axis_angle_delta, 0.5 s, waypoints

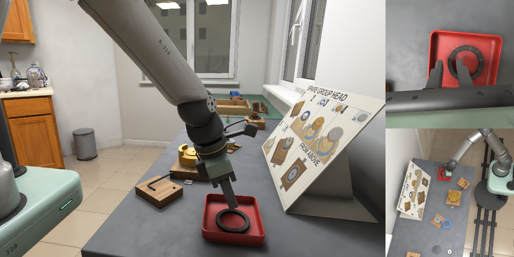R 547 147 41, 33 8 -94, 23 -97 0, 23. Base. Camera 541 -276 326, -18 94 -28, 98 19 0

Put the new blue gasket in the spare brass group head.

position: -2.2 9.3 6.4; rotation: -0.38 -0.91 0.16 2.7
